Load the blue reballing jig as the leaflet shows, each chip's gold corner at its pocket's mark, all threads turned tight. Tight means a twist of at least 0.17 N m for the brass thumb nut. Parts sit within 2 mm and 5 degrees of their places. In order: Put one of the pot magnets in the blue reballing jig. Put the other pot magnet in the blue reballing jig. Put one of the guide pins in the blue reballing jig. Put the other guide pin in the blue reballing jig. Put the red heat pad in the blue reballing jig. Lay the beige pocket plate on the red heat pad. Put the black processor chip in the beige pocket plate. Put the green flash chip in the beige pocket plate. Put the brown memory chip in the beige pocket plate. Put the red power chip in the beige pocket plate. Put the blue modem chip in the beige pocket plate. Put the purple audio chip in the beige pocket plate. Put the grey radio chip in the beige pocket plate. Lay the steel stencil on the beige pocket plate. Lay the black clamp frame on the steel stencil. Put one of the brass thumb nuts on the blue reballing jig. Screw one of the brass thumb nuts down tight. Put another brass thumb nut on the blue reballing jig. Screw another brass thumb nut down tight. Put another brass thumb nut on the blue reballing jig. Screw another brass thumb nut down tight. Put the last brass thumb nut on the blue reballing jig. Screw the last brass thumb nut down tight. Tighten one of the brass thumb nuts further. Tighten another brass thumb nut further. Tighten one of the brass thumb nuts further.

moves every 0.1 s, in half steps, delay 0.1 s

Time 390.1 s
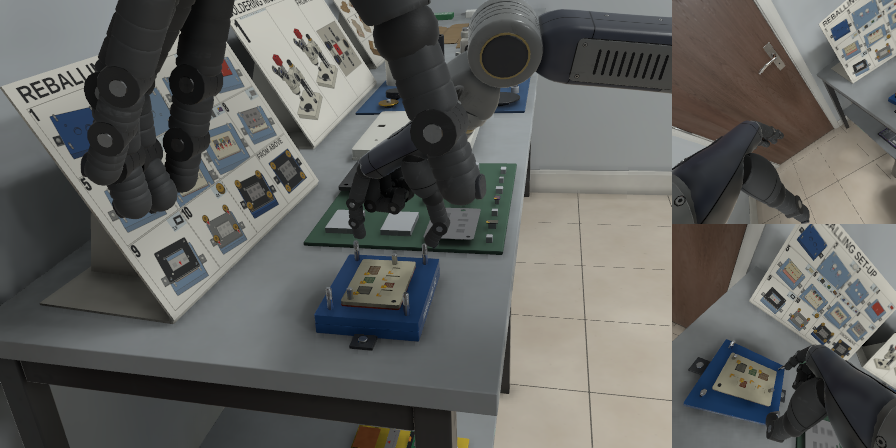C525 R506584424500600500415500552041t515510616i515588623m506544574r490540566l479539560e604549400 L491525312500600500596500472096t515512623i521394624m504394625r487393622l472396602e525495372

R512500549501532501500t501513493i501490487
R513500551501532501500t501510497i501490493
R513500551500532500500t501512499i501490498
R512498549500530500500t501507500i502488500
R513498551501530499500t501504500i501495500
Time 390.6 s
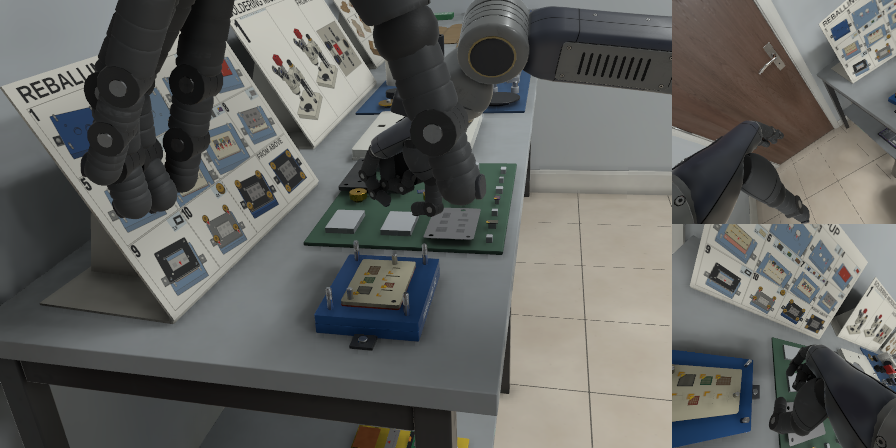C525 R508584438499600500434499575015t517527607i517570608m506544574r490540566l479539560e602550403 L491525312500600500596500472096t515512623i521394624m504394625r487393622l472396602e525495372

R513500551501532499500t501502500i501495500
R512500549501532501500t499496499i500497499
R512498549501530501500t500504496i502489495m500500498r500500498l500501498
R512498549500530500500t500501500i500498500m500500501r501500500l500501500
R512498549500532500500m500500501
